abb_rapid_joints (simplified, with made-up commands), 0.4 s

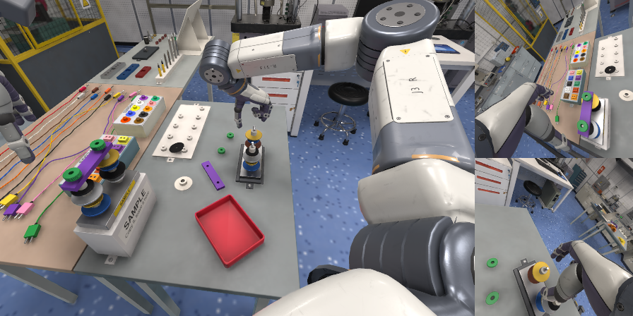R joints 118 49 -125 95 -99 103 -45, 541 -404 156, 0 -1 -100, -12 -99 1, 64, tips 15 7 124, 24 86 125, 7 86 125, -10 40 66, -22 39 60. L joints 105 29 -72 106 73 -101 73, 523 63 328, 0 0 -100, -100 0 0, 96, tips 15 12 123, 21 -106 124, 4 -106 125, -13 -107 122, -28 -104 102. Torso joints 603. Base. Head -36 45. Camera 116 -48 538, 58 -42 -70, -58 -81 0
T_ROB_R: MoveAbsJ [117.8,49.4,-125.0,95.0,-99.3,103.1,-45.0], v10, fine, tool0;
T_ROB_R: g_MoveTo 64.1;
T_ROB_R: Set_thumb [14.9,7.1,124.2];
T_ROB_R: Set_index [24.0,86.1,125.3];
T_ROB_R: Set_middle [6.7,86.3,125.3];
T_ROB_R: Set_ring [-9.6,39.9,65.9];
T_ROB_R: Set_little [-21.7,39.0,59.8];
T_ROB_L: MoveAbsJ [105.2,29.0,-72.3,106.2,73.3,-101.4,72.7], v10, fine, tool0;
T_ROB_L: g_MoveTo 96.0;
T_ROB_L: Set_thumb [15.1,12.0,123.1];
T_ROB_L: Set_index [21.1,-105.7,124.2];
T_ROB_L: Set_middle [4.0,-106.2,125.3];
T_ROB_L: Set_ring [-12.5,-106.9,121.6];
T_ROB_L: Set_little [-28.1,-104.4,102.2];
Set_torso [602.9];
Set_base [0.0,0.0,0.0];
Set_head [-35.6,44.5];

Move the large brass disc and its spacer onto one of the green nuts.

T_ROB_R: MoveAbsJ [112.5,50.5,-126.5,94.6,-103.0,98.2,-43.2], v150, fine, tool0;
T_ROB_R: g_MoveTo 63.9;
T_ROB_R: Set_thumb [15.0,6.5,124.2];
T_ROB_R: Set_index [23.9,86.3,125.3];
T_ROB_R: Set_middle [6.7,87.0,125.3];
T_ROB_R: Set_ring [-9.6,39.8,65.9];
T_ROB_R: Set_little [-21.5,39.1,59.9];
T_ROB_L: MoveAbsJ [105.2,28.9,-72.3,106.3,73.4,-101.4,72.7], v10, fine, tool0;
Set_base [-0.1,-0.1,0.0];
